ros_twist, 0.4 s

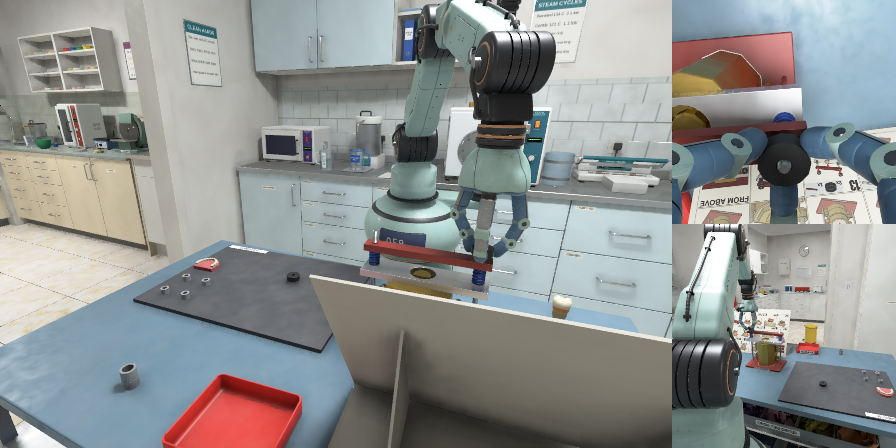R 554 228 1062, 0 0 -100, 57 82 0, 25, tips 0 -20 146, 18 10 146, -18 10 145. Base. Camera 1072 222 1262, -86 -39 -32, -41 91 0

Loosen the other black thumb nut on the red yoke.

twist: {linear: {x: -0.001, y: 0.001, z: 0.001}, angular: {x: -0.01, y: 0.00, z: 2.07}}
gripper: {position: 0.010}
thumb: {thumb_x: 0.000, thumb_y: 0.000, thumb_z: 0.000}
index: {index_x: 0.000, index_y: 0.000, index_z: 0.000}
middle: {middle_x: 0.000, middle_y: 0.000, middle_z: 0.000}
cmd_vel: {linear: {x: 0.000, y: 0.000}, angular: {z: 0.000}}
